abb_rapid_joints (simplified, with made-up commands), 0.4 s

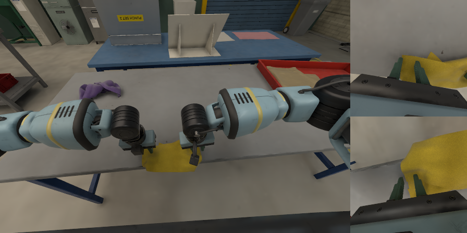R joints 118 25 -106 113 -103 87 89, 438 -107 19, 10 -19 -98, -1 98 -19, 26. L joints 109 34 -96 117 72 -79 85, 442 102 16, 11 -7 -99, 1 -100 7, 32. Torso joints 382. Base. Head -3 48. Camera 201 -4 483, 67 -3 -74, -5 -100 0
T_ROB_R: MoveAbsJ [118.2,24.5,-105.5,112.8,-102.9,86.7,88.8], v10, fine, tool0;
T_ROB_R: g_MoveTo 26.3;
T_ROB_L: MoveAbsJ [109.3,34.4,-95.7,116.7,72.3,-79.0,85.1], v10, fine, tool0;
T_ROB_L: g_MoveTo 31.7;
Set_torso [382.0];
Set_base [0.0,0.0,0.0];
Set_head [-3.0,48.1];

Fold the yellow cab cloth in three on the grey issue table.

T_ROB_R: MoveAbsJ [118.1,24.1,-105.8,112.4,-102.9,87.0,88.8], v10, fine, tool0;
T_ROB_R: g_MoveTo 23.3;
T_ROB_L: MoveAbsJ [109.1,34.0,-95.8,116.4,72.1,-79.0,85.3], v10, fine, tool0;
T_ROB_L: g_MoveTo 28.7;
Set_base [-0.1,0.0,0.0];
